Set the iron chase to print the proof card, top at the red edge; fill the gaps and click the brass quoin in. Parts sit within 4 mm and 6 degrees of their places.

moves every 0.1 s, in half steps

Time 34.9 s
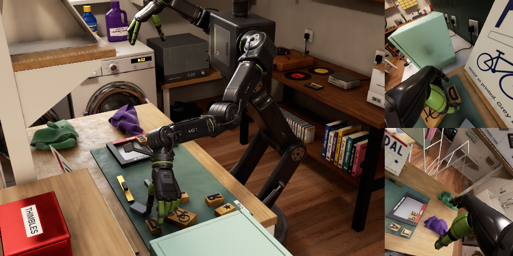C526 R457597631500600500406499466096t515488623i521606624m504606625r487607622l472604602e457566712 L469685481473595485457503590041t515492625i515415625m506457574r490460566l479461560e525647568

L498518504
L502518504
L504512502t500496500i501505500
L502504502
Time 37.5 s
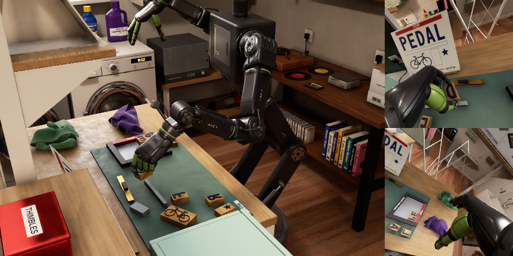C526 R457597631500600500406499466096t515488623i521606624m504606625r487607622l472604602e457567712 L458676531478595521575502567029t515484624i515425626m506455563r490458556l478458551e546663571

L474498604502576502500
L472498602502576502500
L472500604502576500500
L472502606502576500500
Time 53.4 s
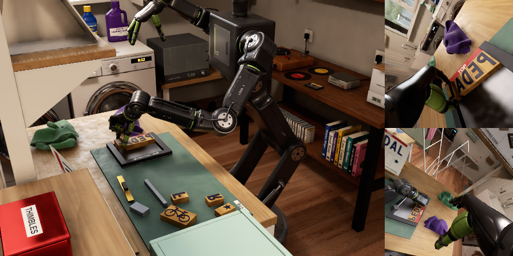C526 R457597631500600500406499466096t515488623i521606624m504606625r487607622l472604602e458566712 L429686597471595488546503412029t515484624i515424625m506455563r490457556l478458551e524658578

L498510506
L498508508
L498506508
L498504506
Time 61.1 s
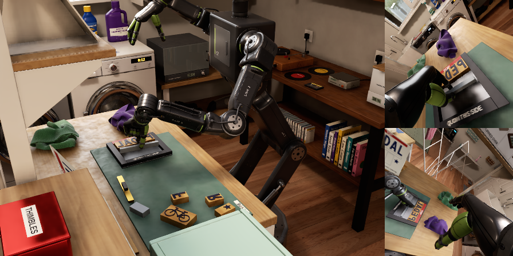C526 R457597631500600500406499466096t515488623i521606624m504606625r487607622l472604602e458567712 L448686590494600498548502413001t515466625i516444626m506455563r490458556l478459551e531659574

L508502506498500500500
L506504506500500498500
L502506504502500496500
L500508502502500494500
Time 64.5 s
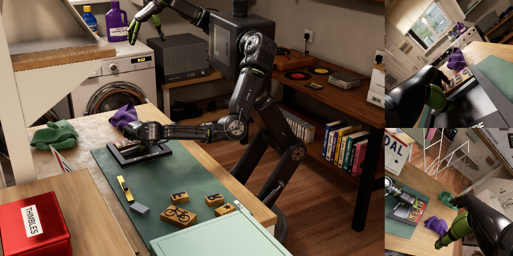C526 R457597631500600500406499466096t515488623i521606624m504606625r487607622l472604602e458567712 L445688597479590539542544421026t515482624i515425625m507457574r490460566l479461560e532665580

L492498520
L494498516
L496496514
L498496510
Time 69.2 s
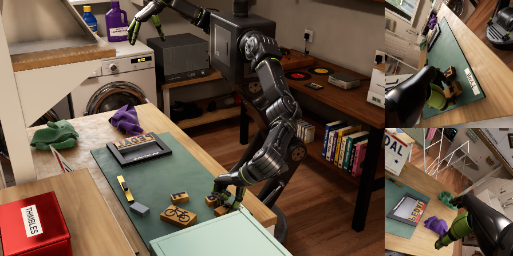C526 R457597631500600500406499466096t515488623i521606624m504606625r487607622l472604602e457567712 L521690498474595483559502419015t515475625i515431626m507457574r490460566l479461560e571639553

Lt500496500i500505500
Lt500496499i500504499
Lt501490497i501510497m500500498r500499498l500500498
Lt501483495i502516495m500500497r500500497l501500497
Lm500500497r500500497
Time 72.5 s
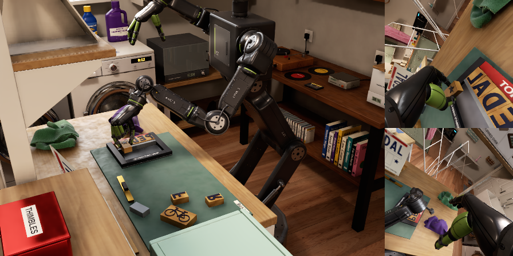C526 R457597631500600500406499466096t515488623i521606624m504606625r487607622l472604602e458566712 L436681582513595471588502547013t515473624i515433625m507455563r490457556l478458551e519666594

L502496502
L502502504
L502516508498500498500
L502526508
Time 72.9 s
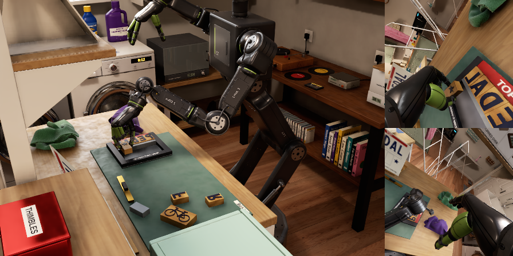C526 R457597631500600500406499466096t515488623i521606624m504606625r487607622l472604602e458566712 L436683583514595471589502546013t515473624i515433625m507455563r490457556l478458551e520667594

L502528506498498498500
L500522504
L496510504e498496494
L494504504e496490486
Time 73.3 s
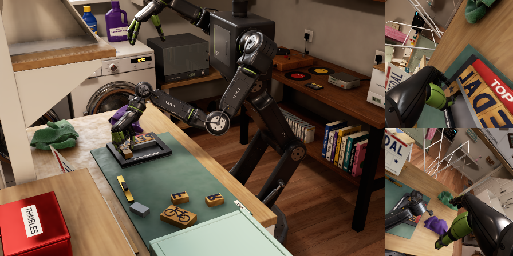C526 R457597631500600500406499466096t515488623i521606624m504606625r487607622l472604602e458566712 L435687584515594470588501547013t515473624i515433625m507455563r490457556l478458551e520667595

L494500502t502484496e494490488
L496500504e496492492
L498500504
hold
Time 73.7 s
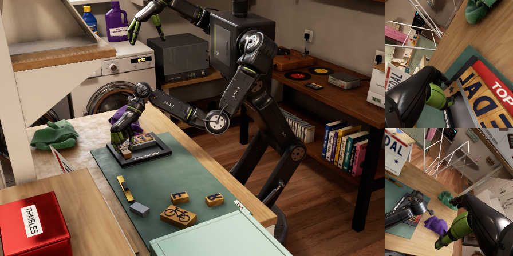C526 R457597631500600500406499466096t515488623i521606624m504606625r487607622l472604602e458566712 L434688584514594470588502548014t514473624i515434625m507455563r490457556l478458551e520666593

Lt503483495i502516495
hold
Lt502490498i501509498
Lt500499500i500501500
Lt500502500i500498500
Lt500504500i500496500
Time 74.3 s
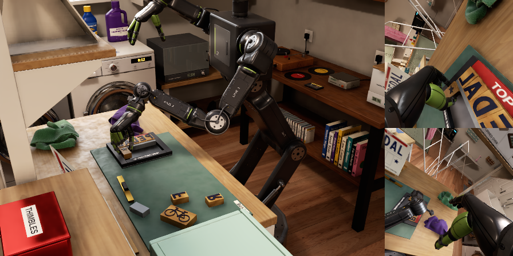C526 R457597631500600500406499466096t515488623i521606624m504606625r487607622l472604602e458566712 L434688584514594470588502547016t514475625i515433625m507455563r490457556l478458551e520666593

Li501496500
hold
Li500497500
Li500497500
L502490500
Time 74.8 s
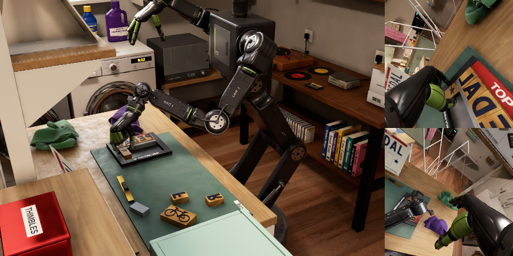C526 R457597631500600500406499466096t515488623i521606624m504606625r487607622l472604602e458566712 L434688584514594470588502547021t514478624i515429625m507455563r490457556l478458551e520666593

L502468496
L508454472502496502500t501501500m500501503r500502502l500501502
L520460432508490504500m500501506r500503504l501503503
L532472400510486506500t501504500i500497501r500502507l501502505
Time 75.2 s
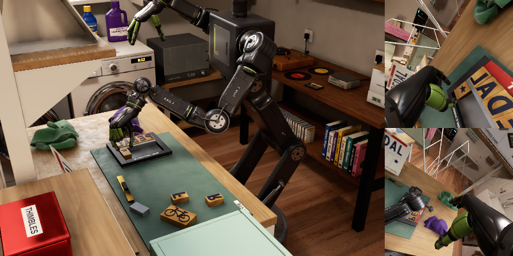C526 R457597632500600499406500466096t515488623i521606624m504606625r487607622l472604602e458566712 L436681577514595473586501551022t515479624i515428625m507456566r490459558l478460553e520664589

L536484384510484508500m499500506
L536490378512484508500i500498500m499500506r500500504l500500502
L536494376512484508500t500501500l500500502
L536496378510482510500m500500502r500500502
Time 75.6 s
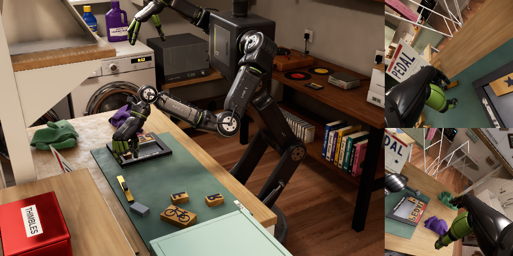C526 R457597631500600500406499466096t515488623i521606624m504606625r487607622l472604602e458566712 L443679550511598484579501561026t515482624i515425625m506456573r490460564l478461557e527661579

L536500380510482510500m500500501r500500502l500500502
L536502378510482510500
L536504380508482510500
L536506382508484510500
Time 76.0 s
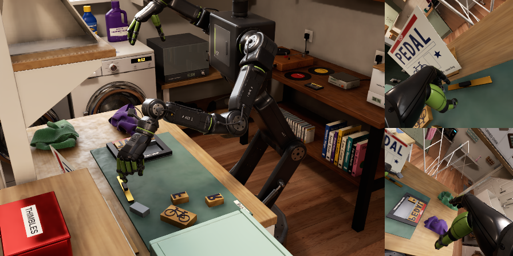C526 R457597631500600500406499466096t515488623i521606624m504606625r487607622l472604602e457566712 L451680523506600493570501571026t515482624i515425625m506456574r490460566l478461559e532657571

L534508392506484510500l501500501
L528510410504486508500
L520512438504490506500
L512508464502494504500
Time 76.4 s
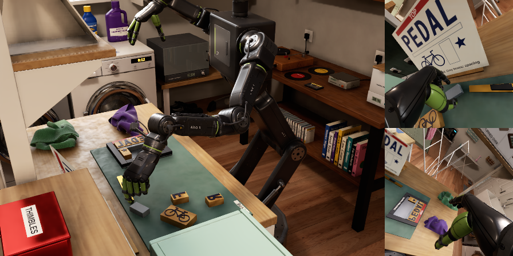C526 R457597631500600500406499466096t515488623i521606624m504606625r487607622l472604602e457566712 L456683503501600499563500578026t515482624i515425625m506456574r490460566l479461560e532651566

hold
hold
hold
hold
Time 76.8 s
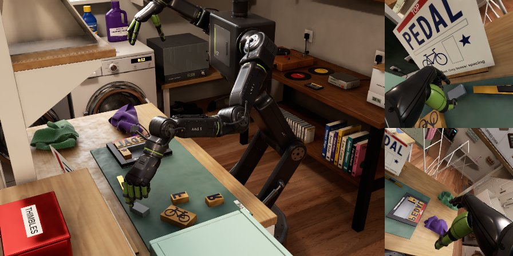C526 R457597631500600500406499466096t515488623i521606624m504606625r487607622l472604602e457566712 L457684501500600499562501579026t515482624i515425625m506456574r490460566l479461560e532650566

hold
L500516502
L498534502498502502500
L500530504
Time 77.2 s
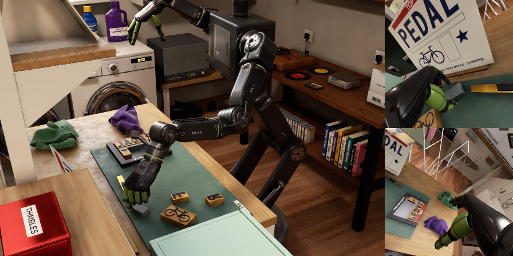C526 R457597631500600500406499466096t515488623i521606624m504606625r487607622l472604602e457566712 L457689501500600498563502578026t515482624i515425625m506456574r490460566l479461560e532651566

L500516504t500495500i500504500
L502506502
L502500502t500495500i500504500
Lt500496500i500504500
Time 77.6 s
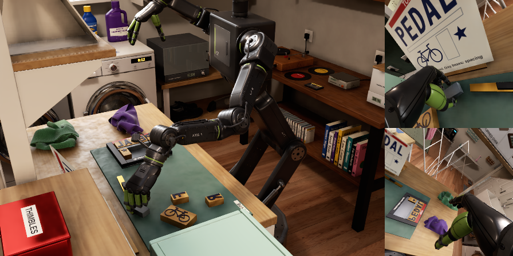C526 R457597631500600500406499466096t515488623i521606624m504606625r487607622l472604602e457566712 L457691501499600498563502578020t515477624i515428625m506456574r490460566l479461560e532652567

Lt500496500i500504500
Lt500496500i500504500
Lt500495500i500504500
Lt500499500i499500500
Lt500494498i500506498m500500499r500500499l500500499
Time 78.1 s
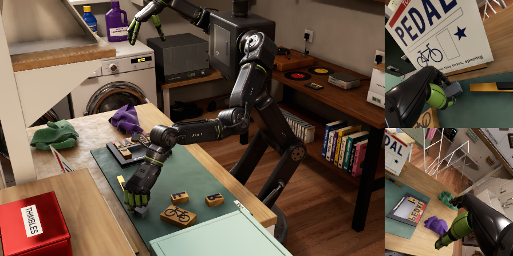C526 R457597631500600500406499466096t515488623i521606624m504606625r487607622l472604602e457566712 L457691501499600498563502578015t515474625i515431626m506456574r490460566l479461560e532652567

Lt501488496i502513496m500500497r500500497l500500497
L500494504t501483495i502517495
L502476504m500500497r500500497l501500497
L502454508m500500497r500500497l501499497
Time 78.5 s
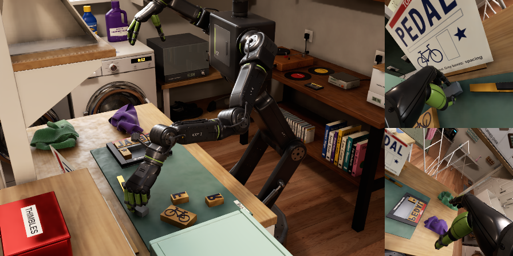C526 R457597631500600500406500466096t515488623i521606624m504606625r487607622l472604602e457566712 L456689501499600498563502578013t515473624i515433625m506456571r490460563l479461557e533652567

L498440530500504500500m500500497e506494492
L494438562500508500500m500500497r500500497l500500498
L494454590500512498500m500500497l500500498
L490472612500514498500m500500497r500499497l500500498
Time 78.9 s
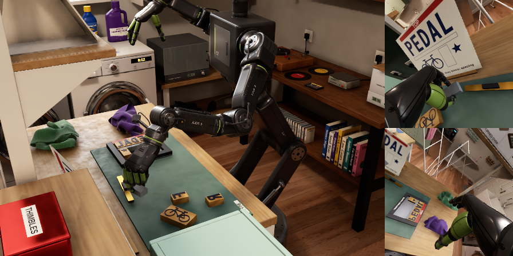C526 R457597631500600500406499466096t515488623i521606624m504606625r487607622l472604602e457566712 L455678513499600497567502574013t515473624i515433625m506456567r490460559l479460554e535654567

L488488622500516500500
L486494624502518500500m500500497r500499498l500499498
L488498622502516498500
L488500622502516498500
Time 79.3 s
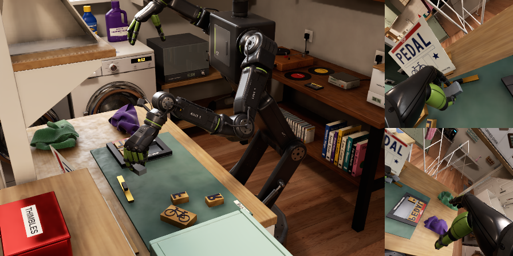C526 R457597631500600500406500466096t515488623i521606624m504606625r487607622l472604602e457567712 L452676539499600497575502566013t515473624i515433625m506456563r490459557l479459551e538662573

L486502622502518500500m500499499r499499499l500499499
L486504622502516500500
L488506620500516500500
L488508620500516500500
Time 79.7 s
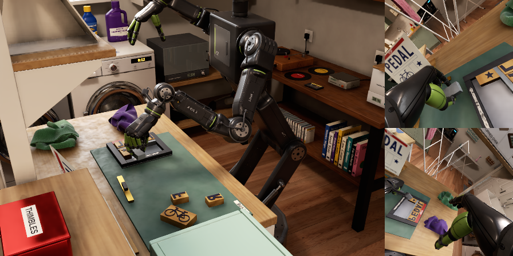C526 R457597631500600500406500466096t515488623i521606624m504606625r487607622l472604602e458567712 L450678565499600498583502556013t515473624i515433625m506455562r490458556l478458551e536668581

L488508610502516500500
L490510596502514498500
L494512572500510498500
L496510548500506500500
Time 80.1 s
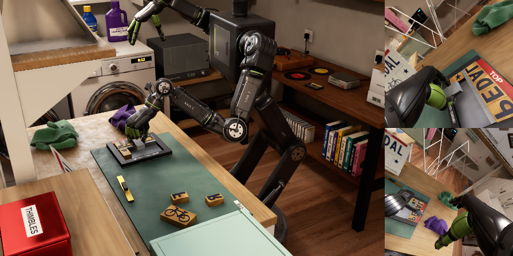C526 R457597631500600500406499466096t515488623i521606624m504606625r487607622l472604602e458566712 L447680586499600498588502548013t515473624i515433625m506455562r490458556l478458551e534672589

L498506524
L500500508
L502498502
hold
hold
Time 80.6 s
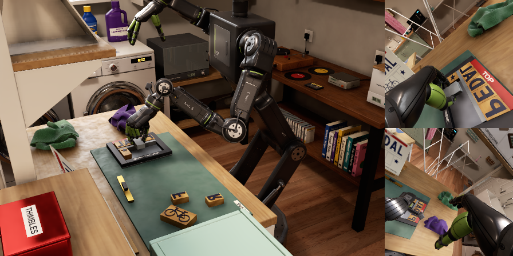C526 R457597631500600500406499466096t515488623i521606624m504606625r487607622l472604602e458566712 L447681589499600499588502547013t515473624i515433625m506455562r490458556l478458551e534672590

L506500504502502500500
L510504504
L508512504502502500500
L504520502
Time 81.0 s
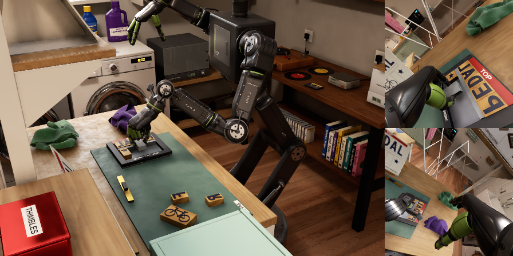C526 R457597631500600500406499466096t515488623i521606624m504606625r487607622l472604602e458566712 L448684589499600500589501545013t515473624i515433625m506455562r490458556l478458551e536673590

L500524502
L500522502
L500518506
L498510510
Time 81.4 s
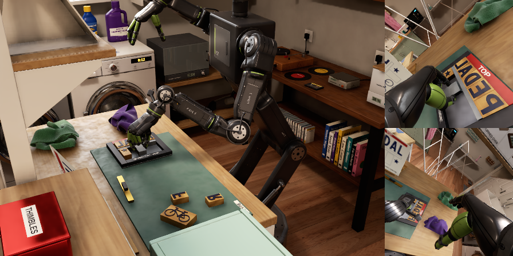C526 R457597631500600500406499466096t515488623i521606624m504606625r487607622l472604602e458567712 L448689590499600500589501545013t515473624i515433625m506455562r490458556l478458551e538674591

L498504508
L500502504
L500500504
hold
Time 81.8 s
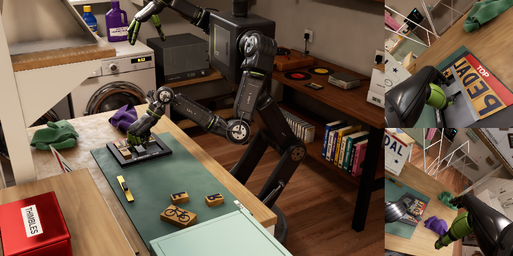C526 R457597631500600500406499466096t515488623i521606624m504606625r487607622l472604602e458567712 L448689590499600500589501545013t515473624i515433625m506455562r490458556l478458551e538675592

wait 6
L500498504t500492498i501508498
Lt501500500i500501500
Lt500502500i500498500
Lt500503500i500497500
hold
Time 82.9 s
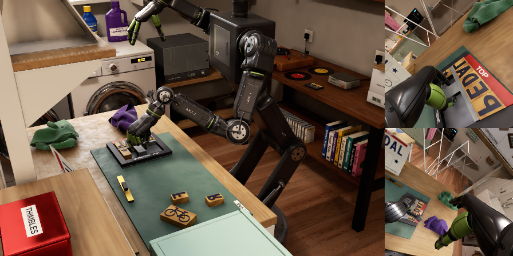C526 R457597631500600500406499466096t515488623i521606624m504606625r487607622l472604602e458567712 L447689590499600500589501545018t514476624i515430625m506455562r490458556l478458551e538675592

hold
Lt500502500m500501504r500500503l500501503
Li500499500m500501506r500501504
L502486500m500500507r500502507l501502506
L504466500t501501500m500500506l500501504
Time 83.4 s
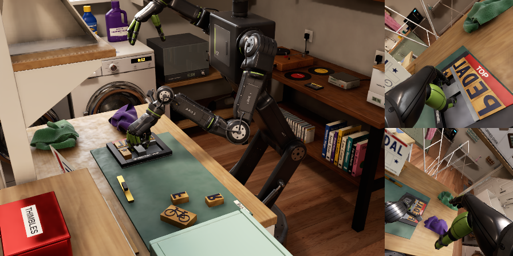C526 R457597631500600500406499466096t515488623i521606624m504606625r487607622l472604602e458567712 L447689590499600500589501545020t514478624i515429625m506456568r490459560l478460554e537675592

L512454478502496502500i500499500m500500505r500500504l500500503
L526458440508490504500m500501504r500500502l500500502e516486464
L538470410512488508500t500513500i500487500m500500502r500500502
L546480392514486510500t500517500i500484500m500500502r500500502
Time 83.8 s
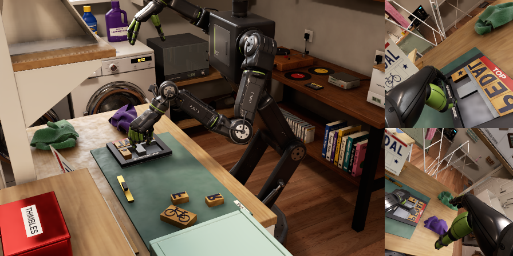C526 R457597632500600499406499466096t515488623i521606624m504606625r487607622l472604602e458566712 L452680579495600505586501551025t515481624i515425625m506457573r490460565l478460558e541672585

L548488388514484510500l501500501
L548492388514482510500
L548494390514484510500
L548496388514484512500
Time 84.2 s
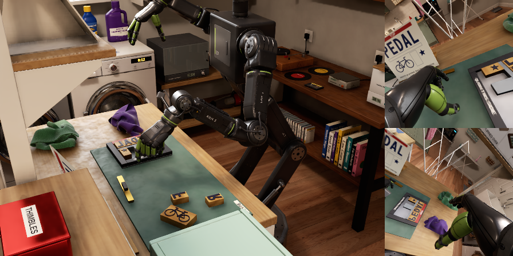C526 R457597631500600500406499466096t515488623i521606624m504606625r487607622l472604602e457566712 L462679554487598516579501561045t515495624i515412625m506457575r490460566l479460559e551670578

L548500390512482512500l500501501
L550500388512482512500
L550502388512484512500
L550502388510482512500
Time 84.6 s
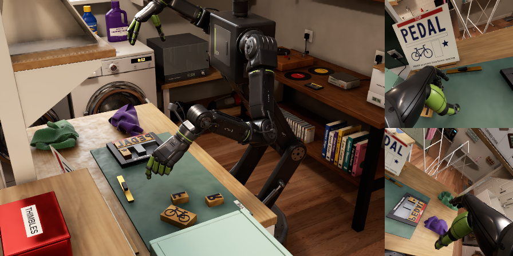C526 R457597631500600500406499466096t515488623i521606624m504606625r487607622l472604602e457567712 L472679529475594523571501571046t515495624i515412625m506457575r490460566l478461560e558667573

L548504390510482514500
L548506392510484514500
L546508396508484514500
L544510404508484512500
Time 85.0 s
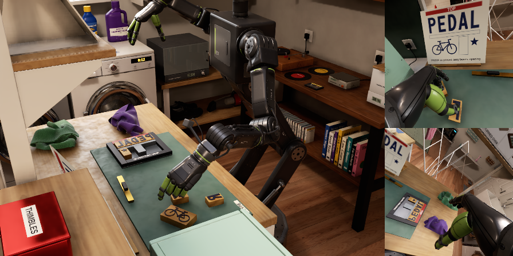C526 R457597631500600500406499466096t515488623i521606624m504606625r487607622l472604602e457567712 L480681507464589527562501578046t515495624i515412625m506457575r490460566l478461560e559661567

L536510424506488510500
L524508446504490508500
L514506470
L506502490
